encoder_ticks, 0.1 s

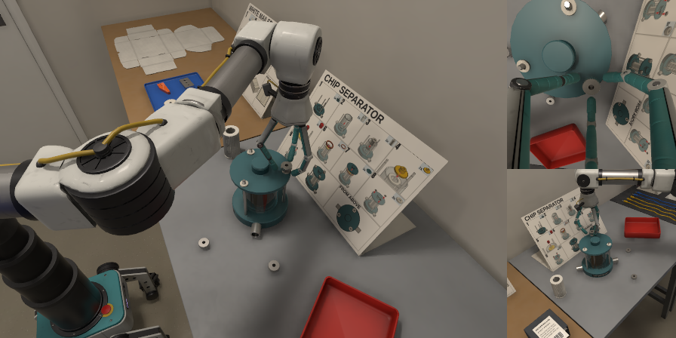R joints 98 30 -90 73 94 -94 60, 707 -209 173, 0 0 -100, 95 -30 0, 40, tips 0 -27 200, 23 13 200, -23 13 200. Torso joints 372. Base. Camera 421 -658 705, 28 64 -72, 91 -41 -1
3160,2395,1020,2874,3118,974,2730,40,0,-27,200,23,13,200,-23,13,200,372,0,0,2048

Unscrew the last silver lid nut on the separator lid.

3160,2397,1017,2879,3115,978,3198,40,0,-27,200,23,13,200,-22,13,200,373,0,0,2048
